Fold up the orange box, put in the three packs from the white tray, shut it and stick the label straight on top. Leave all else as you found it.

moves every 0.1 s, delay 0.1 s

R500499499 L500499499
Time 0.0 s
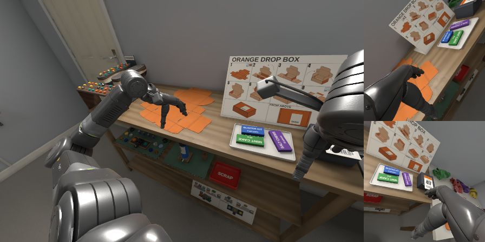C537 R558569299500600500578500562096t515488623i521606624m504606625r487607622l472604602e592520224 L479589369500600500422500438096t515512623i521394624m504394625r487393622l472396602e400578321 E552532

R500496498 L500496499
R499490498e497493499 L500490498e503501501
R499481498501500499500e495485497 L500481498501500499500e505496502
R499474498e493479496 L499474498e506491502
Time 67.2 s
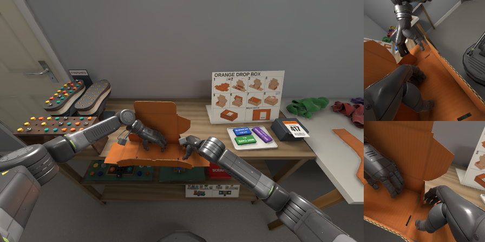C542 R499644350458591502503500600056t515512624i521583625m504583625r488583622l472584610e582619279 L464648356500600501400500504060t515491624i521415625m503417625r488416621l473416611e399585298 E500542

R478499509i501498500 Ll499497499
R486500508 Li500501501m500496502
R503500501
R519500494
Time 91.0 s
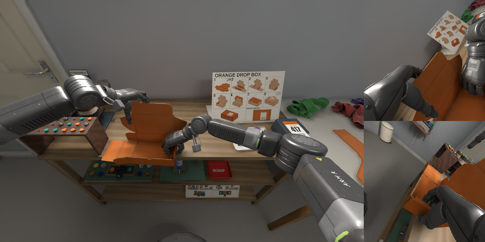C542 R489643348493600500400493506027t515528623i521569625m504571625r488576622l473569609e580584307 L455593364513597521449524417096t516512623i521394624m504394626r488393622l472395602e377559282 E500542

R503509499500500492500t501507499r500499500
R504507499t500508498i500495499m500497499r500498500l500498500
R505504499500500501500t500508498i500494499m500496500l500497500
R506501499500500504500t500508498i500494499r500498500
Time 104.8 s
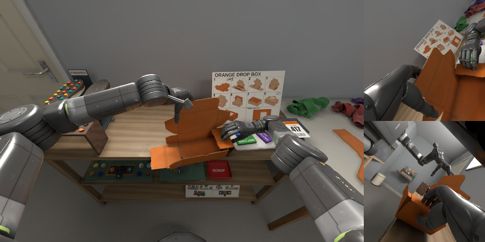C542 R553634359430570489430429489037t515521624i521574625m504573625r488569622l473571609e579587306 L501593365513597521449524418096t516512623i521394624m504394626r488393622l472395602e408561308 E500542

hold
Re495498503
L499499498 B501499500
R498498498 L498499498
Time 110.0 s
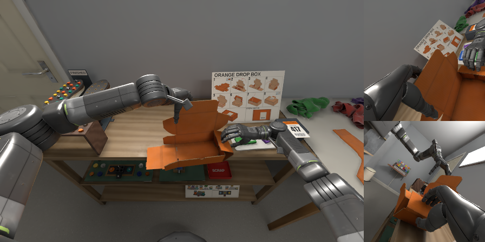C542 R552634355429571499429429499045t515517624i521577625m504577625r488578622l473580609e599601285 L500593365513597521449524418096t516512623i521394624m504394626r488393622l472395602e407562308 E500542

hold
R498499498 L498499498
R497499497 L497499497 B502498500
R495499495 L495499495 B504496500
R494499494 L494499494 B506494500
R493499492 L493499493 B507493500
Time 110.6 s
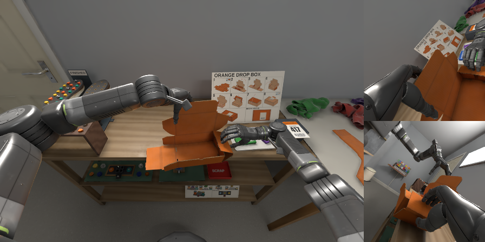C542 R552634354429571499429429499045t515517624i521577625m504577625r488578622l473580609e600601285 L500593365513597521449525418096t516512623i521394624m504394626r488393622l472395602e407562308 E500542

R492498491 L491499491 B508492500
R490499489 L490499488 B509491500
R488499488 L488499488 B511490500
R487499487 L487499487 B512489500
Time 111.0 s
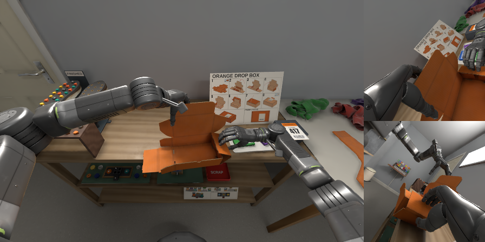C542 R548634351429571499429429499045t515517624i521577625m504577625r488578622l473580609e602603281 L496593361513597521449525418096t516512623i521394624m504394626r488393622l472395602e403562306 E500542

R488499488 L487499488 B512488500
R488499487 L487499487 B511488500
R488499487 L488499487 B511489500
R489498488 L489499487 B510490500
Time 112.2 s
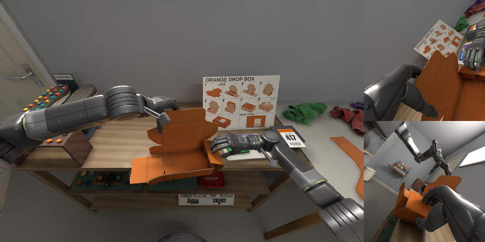C542 R538634340429571499429429499045t515517624i521577625m504577625r488578622l473580609e605608271 L486593351513597521449525418096t516512623i521394624m504394626r488393622l472395602e391563298 E500542

hold
hold
hold
hold
hold
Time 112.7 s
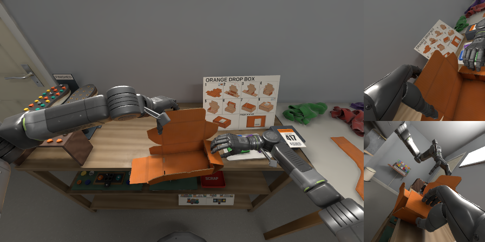C542 R538634341429571499429429499045t515517624i521577625m504577625r488578622l473580609e605608271 L486593351513597521449524418096t516512623i521394624m504394626r488393622l472395602e392563298 E500542

hold
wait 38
R503499500500499501500t500506500i500496500m500496500r500495500l500496500 L500499498500498500500
R506498500500498502500i500495500m500495500 L501499497500496500500
R508498501500497502500t500506500i500495500m500495500r500495500l500496500 L502499496500495500500
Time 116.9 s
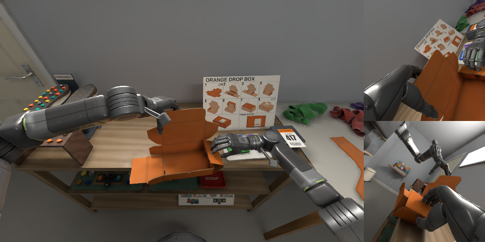C542 R539634341429570498430429498040t515519624i521575625m504575625r488575622l473577609e605608272 L486593351512597521450524417096t516512623i521394624m504394626r488393622l472395602e392563298 E500542

R507498501500497502500t500504500i500495500m500495500r500494500l500496500 L503499495500495500500
R507499501500497502500t500504500i500495500m500495500r500494500l500496500 L502499496500495500500
R507499501500497502500t500504500i500495500m500495500r500494500l499496500 L502499496500495500500
R507498501500496502500t500504500i500495500m500495500r500494500l499496500 L501499496500495500500
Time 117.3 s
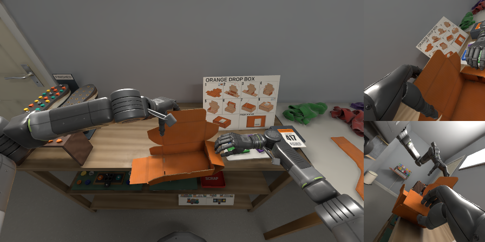C542 R542634341427568495432426496028t515525624i521568625m504568625r488568622l473572609e604607274 L487593350511597522456524413096t516512623i521394624m504394626r488393622l472395602e394563300 E500542

R507498501500496502500t500504500i500495500m500495500r500494500l500495500 L502499496500495500500
R508499501500497501500t500504500i500495500m500495500r500494500l500495500 L502499496501495500500
R508499501500497501500t500504500i500495500m500495500r500494500l500495500 L502499496501495500500
R507499501500497502500t500504500i500495500m500495500r500494500l500495500 L502500496500495500500
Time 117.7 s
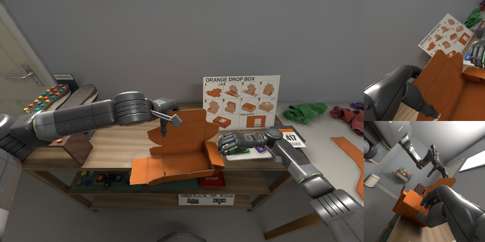C542 R545633342425566492434425493017t515530624i521562625m504562625r488560622l472566609e602607277 L488593349510597523462525411096t516512623i521394624m504394626r488393622l472395602e396563301 E500542

R506498501500497502500t500504500i500495500m500495500r500494500l500495500 L502500497500495500500
R501501500t500505500i500495500m500495500r500494500l500495500
R497502500t500505500i500494500m500495500l500495500 L500499498
R495502499t499505500i500494500m500495500l500494500
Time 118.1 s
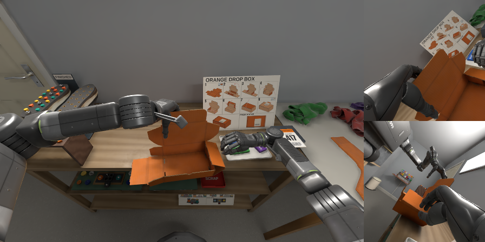C542 R546634342424564489436423491005t516535625i521556626m504556625r488553622l472560609e601606279 L489593348508597523467525409096t516512623i521394624m504394626r488393622l472395602e398564303 E500542

R497500499500500500500t499505500m500495500l500494500
Rt500505500m500497500
Rt501505499i500497499
Rt502516494i499491496m501496498
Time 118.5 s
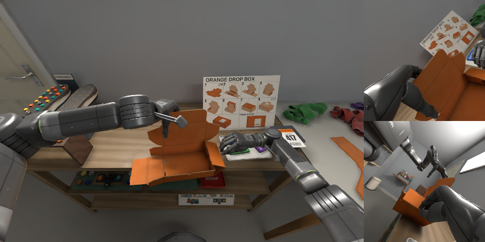C542 R546634342424564489436423491000t515540625i521552626m504551625r488551622l472554609e600606280 L489593348508597523467525409096t516512623i521394624m504394626r488393622l472395602e398564303 E500542

Rt503525488i498485493m501493496
Rt503526487i498485493
Rt503517492i500489495m500496498
Rt502507496i503493497m500498499
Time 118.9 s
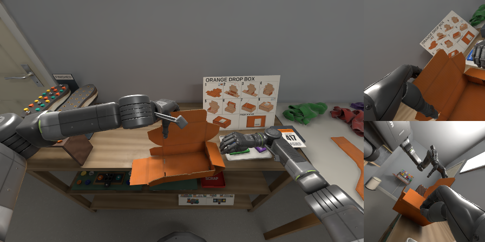C542 R546634342424564489436423491000t513545623i518552626m504549625r488551622l472553609e600606280 L489593348508597523467525409096t516512623i521394624m504394626r488393622l472395602e398564303 E500542

Rt501499499i502497499m499500500
Ri500498500
hold
hold
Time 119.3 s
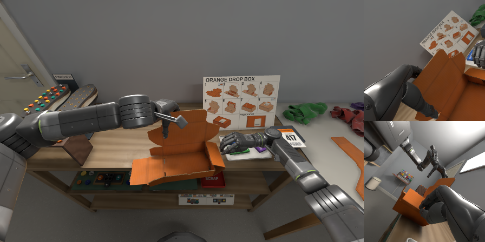C542 R546634342424564489436423491000t514542623i521552626m503550625r488551622l472553609e600606280 L489593348508597523467525409096t516512623i521394624m504394626r488393622l472395602e398564303 E500542

Rt501502500i500498499
R498501497m501500500
R496503495500501500500
R493502495
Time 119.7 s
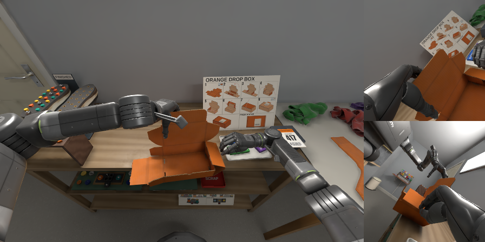C542 R545635342424564489436423491000t514542623i522551626m504550625r488551622l472553609e600606279 L489593348508597523467525409096t516512623i521394624m504394626r488393622l472395602e398564303 E500542

R491498496
R488496497501500499500
R487495497501500498500
R486494497501500497500
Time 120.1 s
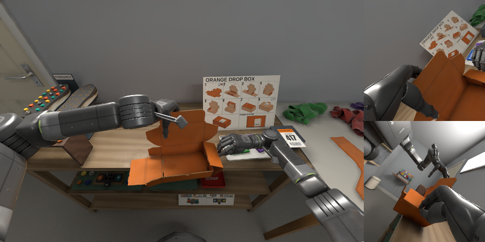C542 R542635341425565490436424491000t515542623i522552626m504550625r488551622l472553609e600608278 L489593348508597523467525409096t516512623i521394624m504394626r488393622l472395602e398564303 E500542

R486494497500500495500
R485496497500500494500m500499500
R485496497501500493500t501505498i499494498m500498499r500496500l500497500e505495500
R484496497502500492500l500496500
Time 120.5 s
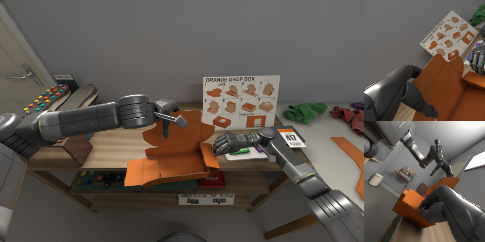C542 R536633340429570490431428491000t515542623i522551626m504550625r488551622l472553609e601608277 L489593348508597523467525409096t516512623i521394624m504394626r488393622l472395602e398564303 E500542

R486496498502500491500t501506498i499496498r500500499l500500499
R491498498501500494500t501506499i499494498r500498499l500498500
R497498499
Rt501507498i499495498r500502500l500502500
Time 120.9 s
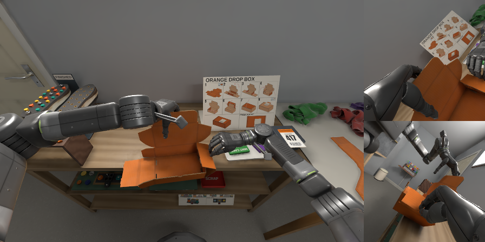C542 R532633340436577491424436489000t514542623i521551626m504549625r488548621l472550609e603606277 L489593348508597523467525409096t516512623i521394624m504394626r488393622l472395602e398564303 E500542

Rt501503499i500497499m500500501
Rt501502499i500498499m500499500
Rm500499499
hold
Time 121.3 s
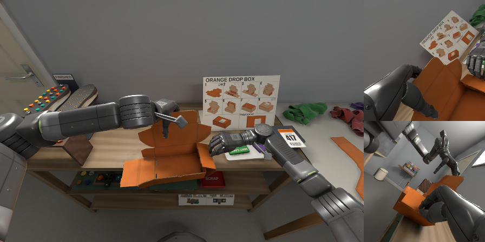C542 R532633340436577491424436490000t514542624i522551626m504549625r488550621l473553609e603606277 L489593348508597523467525409096t516512623i521394624m504394626r488393622l472395602e398564303 E500542

R500500499
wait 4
Ri500496499m500499500r500496500l500498500
Ri500497499r500501500
Rr500501500l500501500
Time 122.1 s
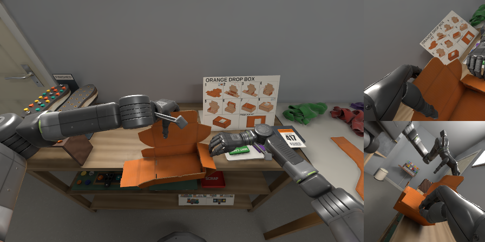C542 R533633340436577491424436490000t514542623i522551626m504550625r488549622l472552609e603606277 L489593348508597523467525409096t516512623i521394624m504394626r488393622l472395602e398564303 E500542

Ri499498499l500501500
Rl500501500
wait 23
L487497508t499491502i500509502m500504500r500504500l500503502
L475494517499501500500t499486502i500515502m500509500r500510500l500507504
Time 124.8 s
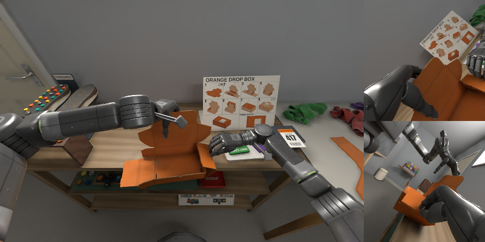C542 R533633340436577491424436490000t514542623i521551626m504549625r488551621l473553609e603606277 L489593348508597523467525409096t516512623i521395624m504394626r488393622l472395602e398564303 E500542

L470486528499501500500t500485501i500516501m500511500r500512500l500509505
L476479527499503500500t500489500i500512500m500511500r500512500l501510504
L487481501500506500500t500491500i500504500m500511500r500512500l501510504e485488490
L496488471500511500500t500496500i500503500m500510500r500505500l500508502
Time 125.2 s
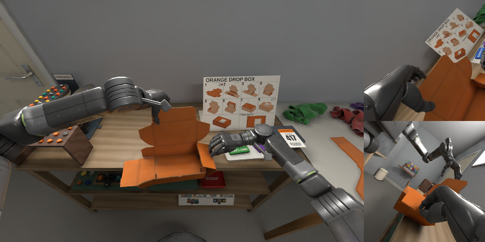C542 R533633340436577491424436490000t514542623i521551626m504549625r488551621l473553609e603606277 L479588358509597522464523410069t515495625i521414625m504408626r488408622l473407608e393561299 E500542

L502502457499515501500t500497500m500505500r500505500
L504511464497517503500t500498500m500500499
L505521476495518505500t501486499i500507500m500502499
L506525485494519505500t500500499i500501500m500501500
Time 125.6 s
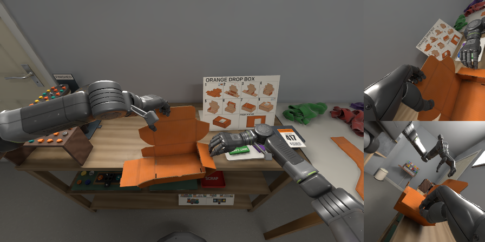C542 R533633340436577492424436489000t514542623i521551626m504549625r488551621l473553609e603606277 L480589344510598518446520418061t515490625i521416625m504414625r488415622l472413609e386560294 E500542

L506526490494519505500t500503500
L506526490494520505500
L506526489495520506500
L506527488495519506500t500501500
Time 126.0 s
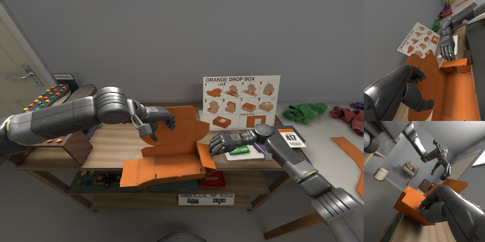C542 R533633340436577491424436490000t514542623i521551626m504549625r488551621l473553609e603606277 L482600339506600507425510434060t515490625i521416625m504415625r488415622l472413609e386562293 E500542

L506528489495519506500e509505507
L506531490495519505500e509506507
L504538493496519503500
L501546495498519502500
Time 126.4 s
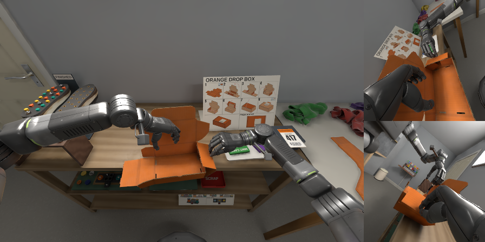C542 R533633340436577491424436490000t514542623i521551626m504549625r488551621l473553609e603606277 L484612335500600500410500455060t515491625i521416625m504415625r488415622l472413609e389565296 E500542

L499551497500519501500
L499551498500518500500
L499550499500515500500
L499544499501511500500
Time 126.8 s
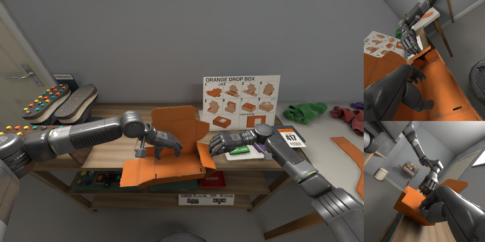C542 R533633340436577491424436489000t514542623i521551626m504549625r488551621l473553609e603606277 L484632335498600499402498479060t515491625i521416625m504415625r488415622l472413609e392574296 E500542

L499536498501506500500
L499528499e505511499
R502499501500500502500 L500516504
R504500504499500504500 L500505508
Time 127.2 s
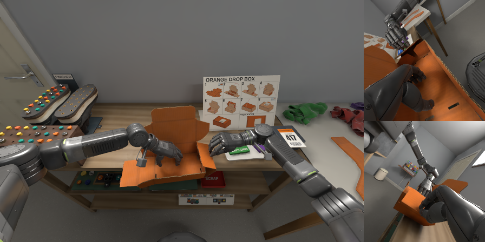C542 R533633340436577491424436489000t514542623i521551626m504549625r488551621l473553609e603606277 L484646335498600499401498486060t515491625i521416625m504415625r488415622l472413609e395581296 E500542

R505501506499500505500 L500499512
R505500506500500505500 L500498514
R505501506500500505500 L499499515
R506501506499500505500 L499499514
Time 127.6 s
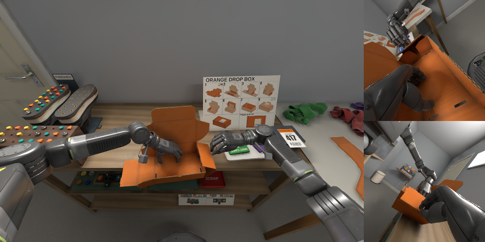C542 R535633342431572491429431490000t514542623i521551626m504549625r488551621l473553609e601607278 L484647340498600499401498486060t515491625i521416625m504415625r488415622l472413609e397582297 E500542

R505500505499500505500 L499499513
R505500506500500504500 L500498512
R505500506500500505500 L500498511
R505500505500500505500 L500499509
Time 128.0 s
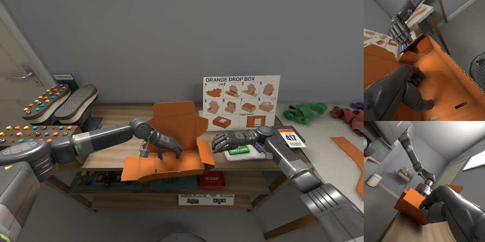C542 R537634345427567490433426491000t514542623i521551626m504549625r488551621l473553609e598607281 L484647345498600499401498486060t515491625i521416625m504415625r488415622l472413609e400582299 E500542

R503500503 L500499505
hold
hold
L499499499
